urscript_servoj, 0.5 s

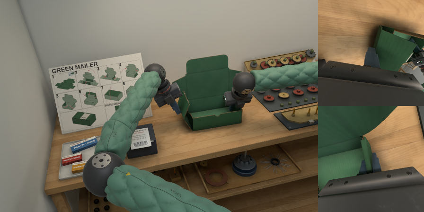R joints 96 32 -95 103 66 -85 87, 850 -64 20, 46 -11 -88, -24 -97 0, 9. L joints 96 41 -90 82 114 -84 27, 886 195 70, -10 -38 -92, -23 -89 40, 0. Torso joints 454. Base. Camera -68 590 777, 80 -26 -55, -37 -93 -10
servoj([1.6777, 0.5635, -1.6572, 1.8029, 1.1486, -1.4756, 1.5107]) # right
rq_move(234) # right
servoj([1.6721, 0.7236, -1.5670, 1.4395, 1.9934, -1.4598, 0.4632]) # left
rq_move(255) # left
set_torso([0.454])
set_base([0.000, 0.000, 0.0000])

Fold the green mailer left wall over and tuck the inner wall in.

servoj([1.6638, 0.5611, -1.6744, 1.8121, 1.1014, -1.4599, 1.5348]) # right
rq_move(243) # right
servoj([1.5702, 0.7872, -1.4782, 1.4322, 2.0419, -1.3616, 0.3393]) # left
rq_move(162) # left
set_torso([0.463])
set_base([0.000, 0.000, 0.0009])
